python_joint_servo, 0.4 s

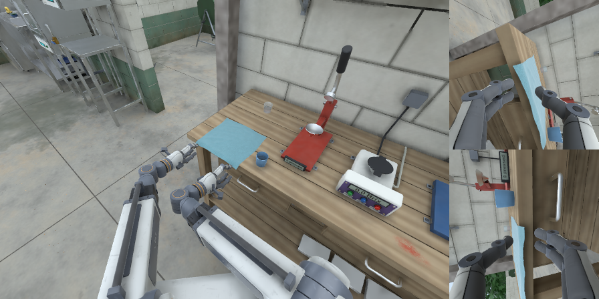R joints -41 73 28 -76 -88 -76, 524 -70 3, 62 -75 -24, -19 16 -97, 34, tips 0 -27 146, 12 25 147, -12 25 147. L joints 9 74 44 86 -50 60, 666 77 11, 71 -67 -23, -8 -39 92, 34, tips 0 27 145, 12 -24 147, -12 -24 146. Torso joints 562. Camera 41 -7 654, 69 -7 -72, -10 -100 0
right.servo_j([-0.719, 1.278, 0.028, -1.329, -1.528, -1.322])
right.gripper.move(0.034)
right.move_thumb(0.000, -0.027, 0.146)
right.move_index(0.012, 0.025, 0.147)
right.move_middle(-0.012, 0.025, 0.147)
left.servo_j([0.156, 1.297, 0.044, 1.499, -0.878, 1.052])
left.gripper.move(0.034)
left.move_thumb(0.000, 0.027, 0.145)
left.move_index(0.012, -0.024, 0.147)
left.move_middle(-0.012, -0.024, 0.146)
torso.move(0.562)

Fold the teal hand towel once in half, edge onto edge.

right.servo_j([-0.736, 1.155, 0.044, -1.511, -1.553, -1.161])
right.move_thumb(0.000, -0.026, 0.145)
left.servo_j([0.153, 1.173, 0.057, 1.850, -0.880, 0.995])
left.move_thumb(0.000, 0.027, 0.146)
left.move_index(0.012, -0.025, 0.147)
left.move_middle(-0.012, -0.025, 0.147)
